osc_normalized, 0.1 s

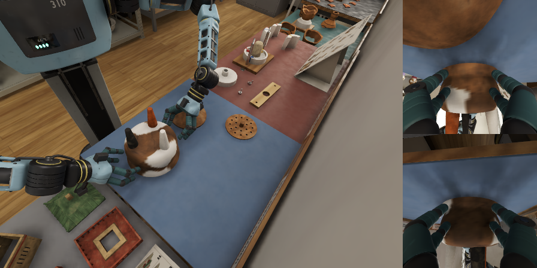R 448 -19 853, -8 70 -71, -99 -14 -2, 74, tips 19 -45 131, 19 45 131, -19 45 131, -19 -45 131. L 419 192 853, 12 -70 -70, 99 13 3, 74, tips 19 45 131, 19 -45 131, -19 -45 131, -19 45 131. Camera 795 -44 1436, -42 42 -81, 62 78 8

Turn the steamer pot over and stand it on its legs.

[-0.006, 0.037, -0.001, 0.000, 0.000, 0.000, -0.33, 0.000, 0.000, 0.000, 0.000, 0.000, 0.000, 0.000, 0.000, 0.000, 0.000, 0.000, 0.000, 0.005, -0.035, -0.003, 0.000, 0.000, 0.000, -0.33, 0.000, 0.000, 0.000, 0.000, 0.000, 0.000, 0.000, 0.000, 0.000, 0.000, 0.000, 0.000]
